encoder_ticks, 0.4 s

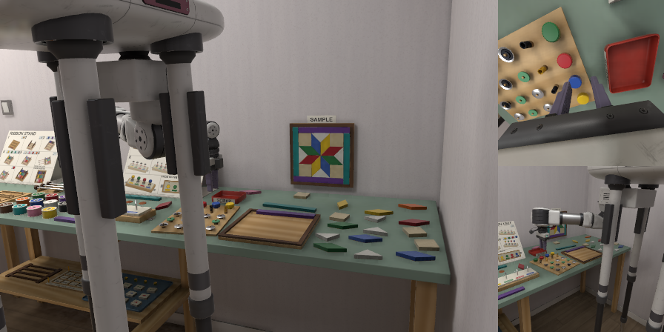R joints -65 94 100 103 88 79 52, 723 120 86, -1 -1 -100, 100 0 -1, 35. Torso joints 675. Base. Camera -584 -583 479, 90 38 -21, 38 -93 -4
1310,3122,3189,3224,3044,2949,2641,35,675,0,0,2048

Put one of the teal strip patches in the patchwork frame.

1252,3118,3193,3104,3027,2953,2820,35,675,0,0,2048
